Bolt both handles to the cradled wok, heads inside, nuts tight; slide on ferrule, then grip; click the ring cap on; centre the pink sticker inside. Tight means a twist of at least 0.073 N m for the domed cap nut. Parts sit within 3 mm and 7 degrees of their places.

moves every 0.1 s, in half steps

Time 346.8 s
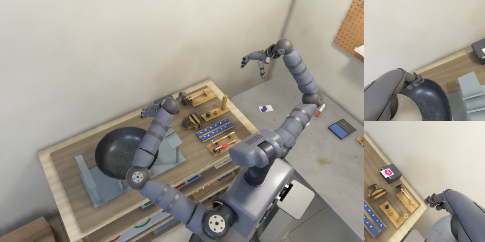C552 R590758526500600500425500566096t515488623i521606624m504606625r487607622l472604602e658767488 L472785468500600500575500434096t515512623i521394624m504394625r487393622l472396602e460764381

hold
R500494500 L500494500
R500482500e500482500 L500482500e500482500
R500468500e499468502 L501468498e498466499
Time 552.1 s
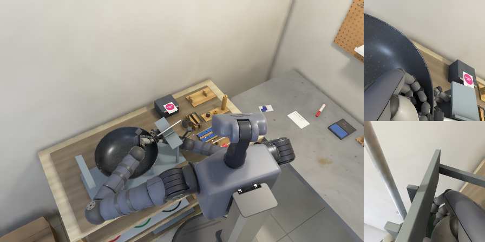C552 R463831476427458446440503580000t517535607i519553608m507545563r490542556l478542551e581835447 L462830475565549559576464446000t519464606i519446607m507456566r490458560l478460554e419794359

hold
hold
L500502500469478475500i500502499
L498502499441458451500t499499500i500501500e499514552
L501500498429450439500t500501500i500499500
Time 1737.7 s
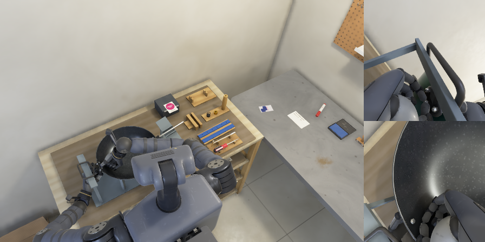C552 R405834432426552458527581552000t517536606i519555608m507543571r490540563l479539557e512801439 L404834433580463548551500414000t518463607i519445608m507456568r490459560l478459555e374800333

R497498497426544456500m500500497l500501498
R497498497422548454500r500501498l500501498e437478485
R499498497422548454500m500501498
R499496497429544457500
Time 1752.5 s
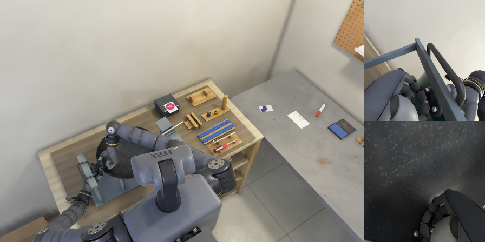C552 R404833432429552453568567470000t517536606i519554608m507544568r490541561l479540555e495795434 L404834433580463548551500414000t518463607i519445608m507456568r490459560l478459555e374800333

hold
hold
hold
hold
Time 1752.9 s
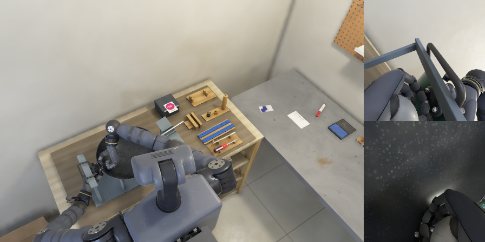C552 R404833431429552453569564467000t517536606i519554608m507544568r490541561l479540555e495795434 L404834433580463548551500414000t518463607i519445608m507456568r490459560l478459555e374800333

R500502500526482516500t500502499i500498499
R502502501555466534500t499500500i500500501e544514520
R504502502571456543500t500498500i500502500
R504502502574454544500t500497500i500503500
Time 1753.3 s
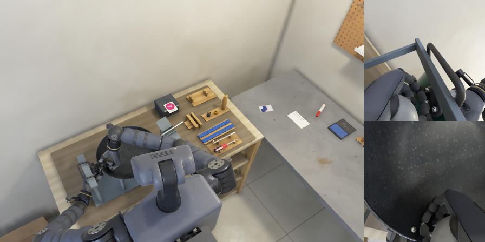C552 R405833432428553455553584513000t517535606i519555608m507544568r490541561l479540555e502798437 L404834433580463548551500414000t518463607i519445608m507456568r490459560l478459555e374800333

R503502503576452545500t500496501i499504500
R502500501571456543500t500499500i499505500m500500501r500500501l500500501
R499500497548470530500m500500502r500500502
R497502497522486514500l500500502e519500506
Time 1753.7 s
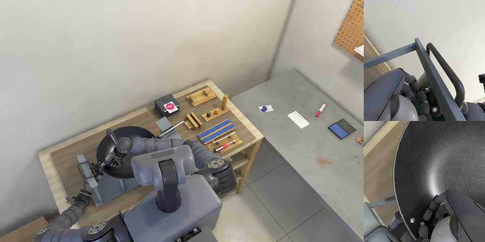C552 R405834432426552458521578560003t517534606i518560608m507544569r490541562l478540556e514801439 L404834433580463548551500414000t518463607i519445608m507456568r490459560l478459555e374800333

R496502498506496505500i500502500m500500502
hold
hold
hold
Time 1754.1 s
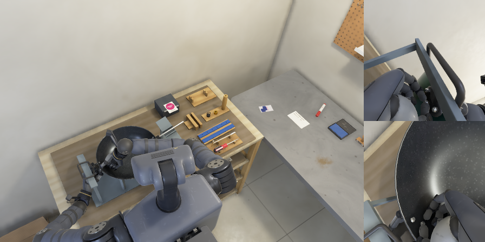C552 R405834432425552458519577561003t517534606i518560607m507543571r490541563l478540557e515801440 L404834433580463548551500414000t518463607i519445608m507456568r490459560l478459555e374800333

Rt500499501l500499500
hold
Rt501504501i500496501m499500504r500499503l501499503
hold
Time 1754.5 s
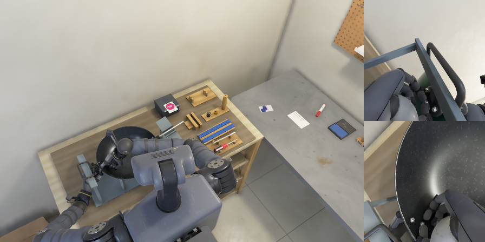C552 R405834432425552458519577561001t517535607i518559608m506543573r490540564l479539558e515801440 L404834433580463548551500414000t518463607i519445608m507456568r490459560l478459555e374800333

Ri500496500
R498502499t500498500i501495500
Ri501495500
Ri501495500
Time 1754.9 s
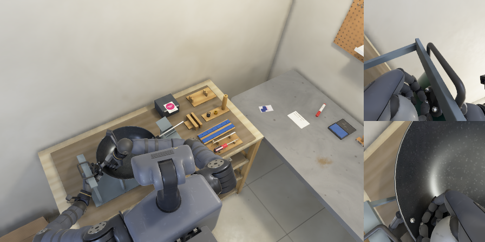C552 R405834432425552458519577561000t517535606i519554608m506543574r490540566l479539560e515801440 L404834433580463548551500414000t518463607i519445608m507456568r490459560l478459555e374800333

Rt500501499i500500499
Rt501505498i500499498m500500498r500501498l500500498
R499500497494504495500m500500497r500500497l500500497
R500500500466522478500i500497499
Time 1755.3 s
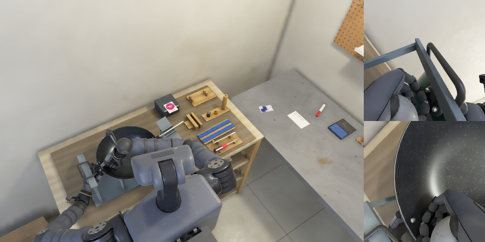C552 R404834432426552458524579556000t518536605i519554607m506544572r490540563l479539557e514801440 L404834433580463548551500414000t518463607i519445608m507456568r490459560l478459555e374800333

R500500500438538463500m500500497r500500497l500500498
R499500497426546456500m500500497l500501498
R499500497423546452500m500500497
R499500497422546454500m500500497r499501499l500501498
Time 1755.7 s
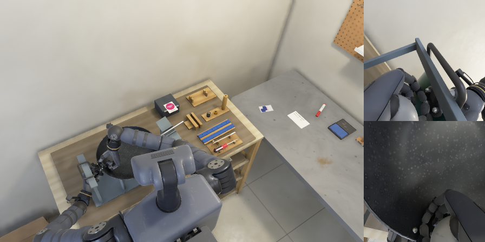C552 R404833432428552454561579496000t517536606i519553608m506544569r490540561l479540555e502798436 L404834433580463548551500414000t518464607i519446608m507456568r490459560l478459555e374800333

R500498496430542460500
R500498496459526475500
hold
R499500497498500499500
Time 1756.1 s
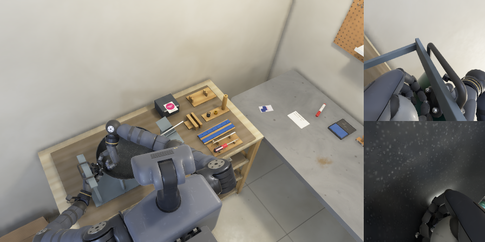C552 R405833431429551452569564466000t517536606i519553608m506544567r490541560l478540554e494796434 L404834433580463548551500414000t518464607i519446608m507456568r490459560l478459555e374800333

hold
hold
hold
hold
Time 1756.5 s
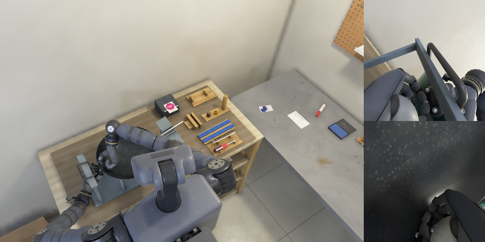C552 R404833431429551452569564466000t517536606i519553608m506544567r490541560l478540554e494795433 L404834433580463548551500414000t518464607i519446608m507456568r490459560l478459555e374800333

hold
hold
hold
hold
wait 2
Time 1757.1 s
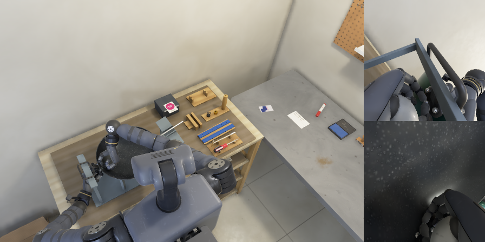C552 R404833431429551452569564466000t518536606i519553608m506544567r490541560l478540554e494795433 L404834433580463548551500414000t518464607i519446608m507456568r490459560l478459555e374800333

hold
R500500500528484517500t500502500e525504513
R502500501557466534500t500501500i500499500
R505502502571456543500t500499500i500501500
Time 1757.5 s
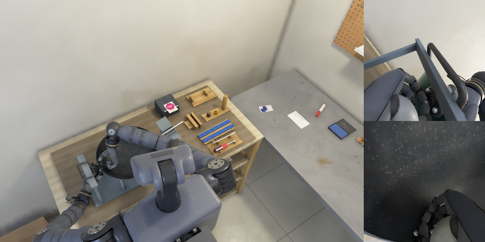C552 R404833432428552454563577489000t518536606i519553608m506544567r490541560l478540554e499797436 L404834433580463548551500414000t517464607i519446608m507456568r490459560l478459555e374800333

R505502502574454544500t500497500i500503500
R503502503576454545500t500496500i500504500
R501500503571456543500
R501502498549470528500t499498500i499503500
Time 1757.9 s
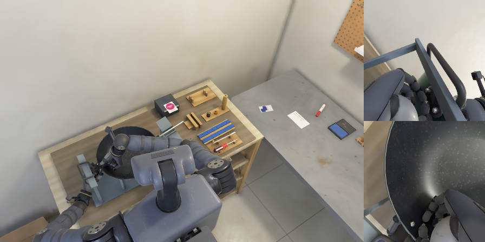C552 R405834432426552458528581551003t518532606i519557608m506544567r490541560l478540554e512801439 L404834433580463548551500414000t517464607i519446608m507456568r490459560l478459555e374800333

R497502497522486514500t499501500e517500506
R496502498506496505500t500502500
hold
R498502499500500500500
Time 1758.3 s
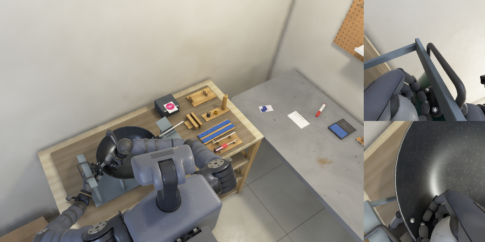C552 R405834432425552458519577561002t518534606i518558607m506544567r490541560l478540554e515801440 L404834433580463548551500414000t518464607i519446608m507456568r490459560l478459555e374800333

hold
Rt500504501i500497501m500500507r500499506l501499505
Ri500496501
Rt500499500
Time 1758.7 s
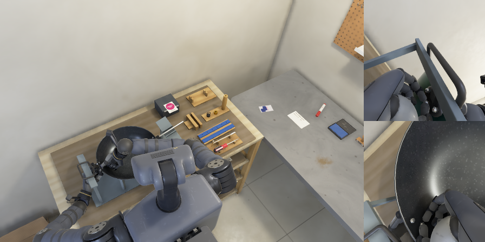C552 R405834432425552458519577561000t518536607i519556608m506543572r490540565l479539558e515801440 L404834433580463548551500414000t518463607i519445608m507456568r490459560l478459555e374800333

Rt500498500i501495500
Rt500501499i500499499
Rt500504498i500498498m500500498r500500498l500500498
Ri500499498m500500497r500500497
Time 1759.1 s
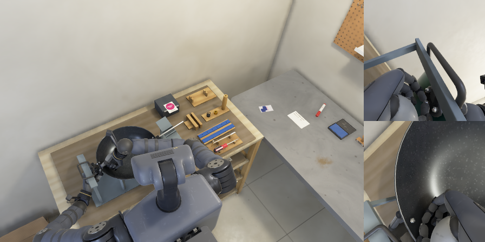C552 R404834432425552458519577561000t517535606i519554608m506543574r490540566l479539559e515801440 L404834433580463548551500414000t518463607i519445608m507456568r490459560l478459555e374800333

R500500500501500498500t501504499i501497498m500500497l500500497
R500500500495504496500m500500497r500500497
R500500500469520482500m500500497l501501498
R500500500439538464500m500500497r500501498
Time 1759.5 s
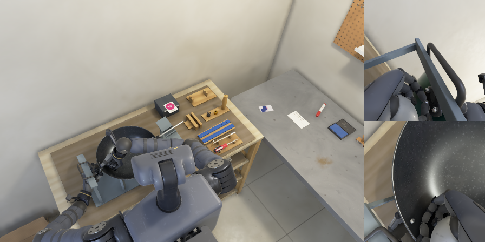C552 R405834432426552458528581552000t518536605i519554608m506544569r490540562l479540556e512800439 L404834433580463548551500414000t518463607i519445608m507456568r490459560l478459555e374800333

R498500499426546456500
R499500497422546454500
R499500497422546454500r500501498l500500499
R499498497428544456500
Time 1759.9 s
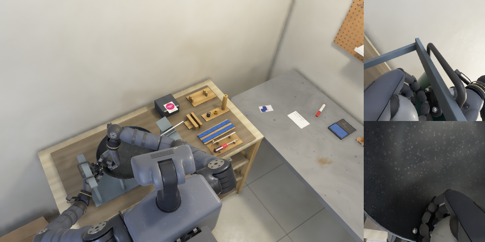C552 R404833432428552454563577489000t517536606i520553607m506544568r490541561l479540555e499797435 L404834433580463548551500414000t518464607i519445608m507456568r490459560l478459555e374800333

R499498497455528473500
R499500497483510490500
hold
hold
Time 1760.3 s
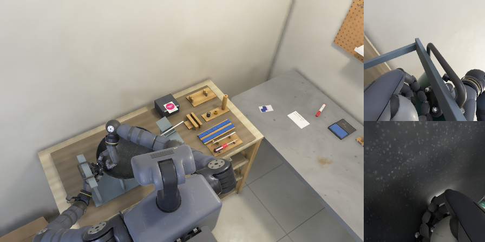C552 R404833431429551452569564466000t517536606i520553608m506544568r490541560l479540554e494795433 L404834433580463548551500414000t518464607i519445608m507456568r490459560l478459555e374800333

hold
R502502501528482517500t501503499i500498499e525504513
R504502502558466533500t500501500i500499500
R504502502570458540500t500499500i500501500
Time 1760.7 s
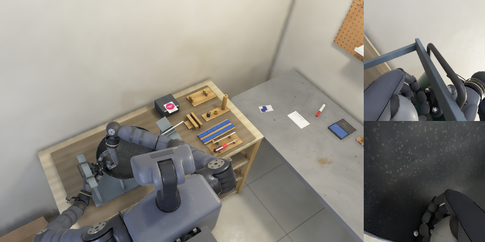C552 R405833432428553454563577489000t518536606i519554608m506544568r490541560l479540554e499797436 L404834433580463548551500414000t517464607i519445608m507456568r490459560l478459555e374800333

R504502502572454544500t499498500i500502500
R504502502576452545500t500496501i500504500
R503500503572456544500t500497500e564514518
R500500500548470530500i500503500
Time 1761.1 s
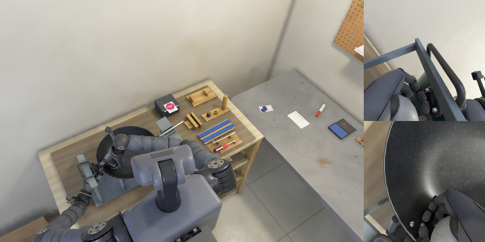C552 R405834432426553458529581552003t517532606i519557608m506544568r490541560l479540554e512800439 L404834433580463548551500414000t518464607i519445608m507456568r490459560l478459555e374800333

R497502497522486514500t500501500i499503500m500500502r500500502l500500502
Ri499503500m500500504r500498503
Rm500500504r500499503
Ri499502500r500500502l500500502
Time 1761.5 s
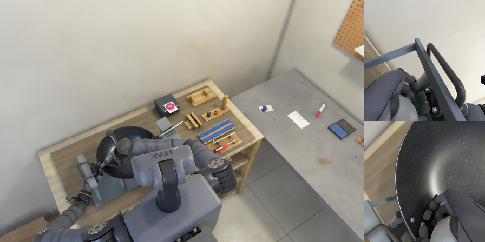C552 R405834432425552459520576561003t517533606i519559607m506543571r490540562l478540556e515801440 L404834433580463548551500414000t518464607i519445608m507456568r490459560l478459555e374800333

hold
hold
R498502499500500500500i500501501l501499500
Rt500504501i500497501m500500503r500500503l501499502
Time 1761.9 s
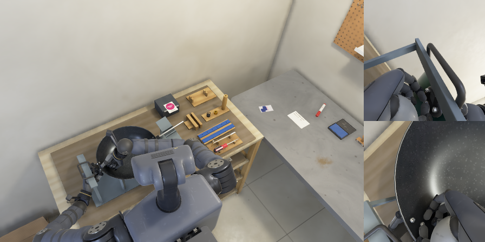C552 R405834432425552459520577561003t517533606i518560607m506543572r490540563l478540557e515801440 L404834433580463548551500414000t518464607i519445608m507456568r490459560l478459555e374800333

Ri500496501
Rt500504500i500496500
R498502499t500498500i500495500
Ri500495500
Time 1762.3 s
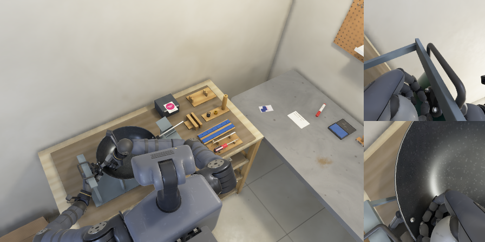C552 R405834432425552459519576561000t517536606i519556608m506543574r490540566l479539559e515801440 L404834433580463548551500414000t518464607i519445608m507456568r490459560l478459555e374800333

Ri500495500
Rt500501499i500500499
Rt501504498i501499498m500500498r500500498l500500499
R498500499493504497500m500500497r500500497l500500497
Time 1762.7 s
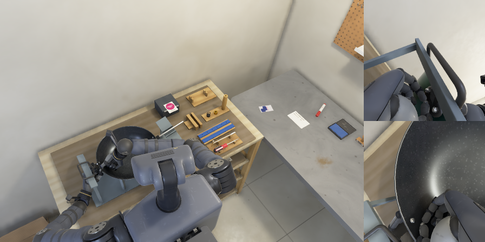C552 R405834432425552459520577561000t517535605i519554607m506543574r490540566l479539559e515801440 L404834433580463548551500414000t518463607i519445608m507456568r490459560l478459555e374800333

R500500500467520481500i501497499m500500497
R500500500439538464500t500503500i500497499m500500497r500500497l500500497
R498500499426546456500m500500497r500500497l500501498
R498500499423546452500e434476486
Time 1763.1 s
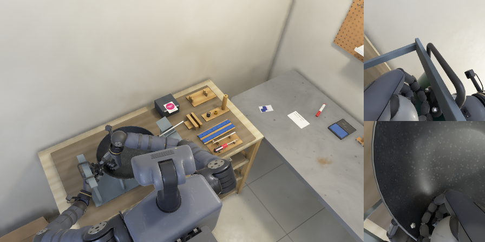C552 R405834432427552456548585522000t516535606i519553607m506543570r490540562l478540556e506800437 L404834433580463548551500414000t518464607i519445608m507456568r490459560l478459555e374800333

R499498497422546454500t502504499m500500497r500501498l500501499
R499498497428544456500
R499498497455528473500
R499500497483510490500
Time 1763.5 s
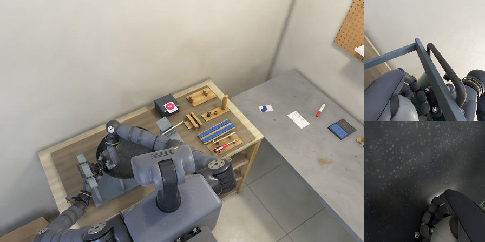C552 R405833431429552452569565468000t516535606i519553608m507543567r490541560l478541555e495795434 L404834433580463548551500414000t518464607i519445608m507456568r490459560l478459555e374800333

hold
hold
hold
R500502500528482517500t502503499i500498499
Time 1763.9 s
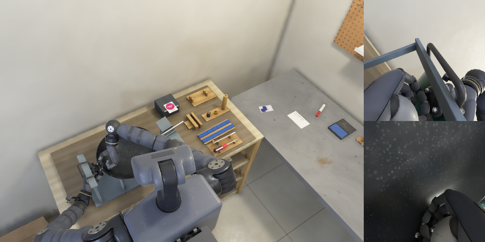C552 R405833431429552452569566469000t516536606i519553608m507543567r490541560l478541555e494795434 L404834433580463548551500414000t518464607i519445608m507456568r490459560l478459555e374800333

R504502502555466534500t501501500i500499500
R504502502571458543500t499499500i500501500
R503502503574454544500t499498500i500502500e563516522
R503502503576452545500t499496500i500504500
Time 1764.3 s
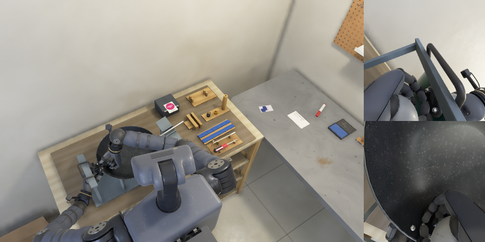C552 R405834432427553456544585530000t516534606i519554608m506543567r490541560l478541555e505799438 L404834433580463548551500414000t518464607i519445608m507456568r490459560l478459555e374800333

R502502501571456543500i500504500
R501500498548470530500
R497500497522486514500t500501500
R496502498507496503500t500502500
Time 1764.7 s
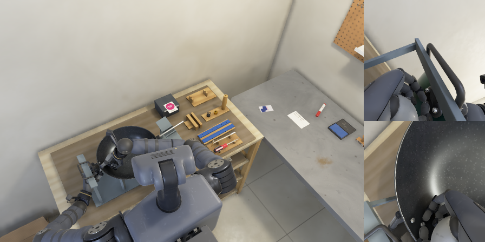C552 R405834432426552458520577561003t516532606i519558607m506543567r490541560l478541555e515802439 L404834433580463548551500414000t518464607i519445608m507456568r490459560l478459555e374800333

R498504499502500501500t500502500
hold
R498502499i499500500
hold
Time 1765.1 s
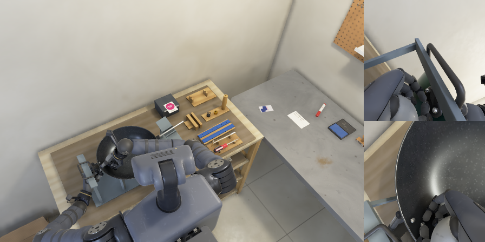C552 R405834432425552459519576562001t516534606i519557607m506543567r490541560l478541555e515802439 L404834433580463548551500414000t518464607i519445608m507456568r490459560l478459555e374800333

hold
Ri500501501
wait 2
Rt501500501m500500503r500499503l500499502
Rt501504501i500496501m500500507r500499506l501499505
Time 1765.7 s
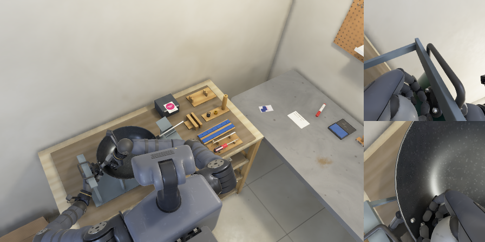C552 R405834432425552459519576561001t517534606i519557607m506543569r490540562l478540556e515802439 L404834433580463548551500414000t518464607i519445608m507456568r490459560l478459555e374800333

hold
Rt501502500
R498504499t501500500i500500499
Rt501502499i501498498m500500499r500500499l500500499
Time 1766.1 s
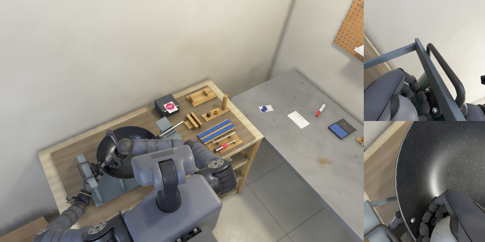C552 R405834432425552459519576561000t517536606i519555608m507543574r490540566l479539559e515802439 L404834433580463548551500414000t518464607i519445608m507456568r490459560l478459555e374800333

Rt501503498i501497498m500500497r500500497l500500497
hold
Rm500500497r500500497l500500498
Rm500500497r500500497l500501498
hold
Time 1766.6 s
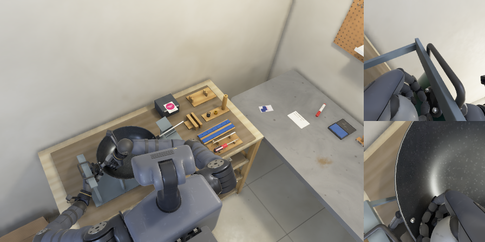C552 R405834432425552459519576561000t517536605i519554607m507543570r490540562l479540556e515802439 L404834433580463548551500414000t518464607i519445608m507456568r490459560l478459555e374800333

hold
Rm500501499r499501499l500500499
R498502499479512488500e480490500
R498500499448532470500
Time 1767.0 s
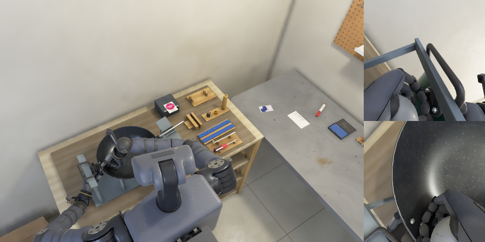C552 R405834432426552458528581551000t517535606i519554607m507544568r490541560l478540554e514801439 L404834433580463548551500414000t518463607i519445608m507456568r490459560l478459555e374800333

R496500498429544457500
R496500498423548452500
R498500499421548451500
R498498499422548454500
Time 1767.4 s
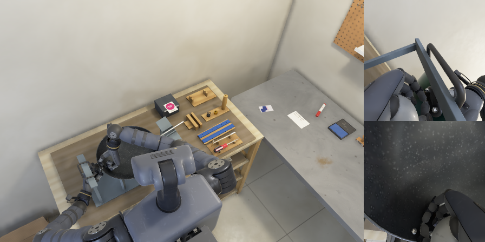C552 R405833431428552454563576488000t516535606i519554607m507544568r490541560l478540554e500798436 L404834433580463548551500414000t518463607i519445608m507456568r490459560l478459555e374800333

R499500497441536465500
R499500497472516483500
hold
hold
